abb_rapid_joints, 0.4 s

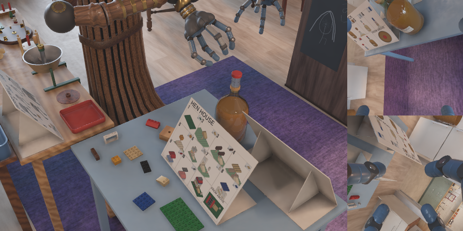R joints 68 68 -103 131 18 -75 97, 708 -264 486, 77 -3 -63, 55 -46 70, 85, tips 0 -52 179, 53 0 178, 0 52 179, -52 0 178. L joints 43 13 -20 107 61 -108 15, 625 254 382, 27 -74 -61, -96 -26 -11, 195, tips 0 110 179, 110 0 179, 0 -110 179, -110 0 179. Torso joints 559. Base. Camera 1307 -1379 1257, -45 61 -65, 81 59 0
T_ROB_R: MoveAbsJ [68.3,68.3,-102.7,130.9,18.2,-75.1,96.6], vmax, fine, tool0;
T_ROB_R: g_MoveTo 84.6;
T_ROB_R: Set_thumb [0.0,-52.3,178.8];
T_ROB_R: Set_index [52.6,0.2,178.4];
T_ROB_R: Set_middle [0.0,51.9,178.7];
T_ROB_R: Set_ring [-52.0,0.0,178.3];
T_ROB_L: MoveAbsJ [43.2,12.7,-20.1,107.0,61.2,-107.7,15.1], vmax, fine, tool0;
T_ROB_L: g_MoveTo 195.4;
T_ROB_L: Set_thumb [0.0,109.8,178.8];
T_ROB_L: Set_index [109.9,0.0,178.8];
T_ROB_L: Set_middle [0.0,-109.9,178.8];
T_ROB_L: Set_ring [-109.9,0.0,178.8];
Set_torso [559.2];
Set_base [0.0,0.0,0.0];

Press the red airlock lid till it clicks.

Stop;
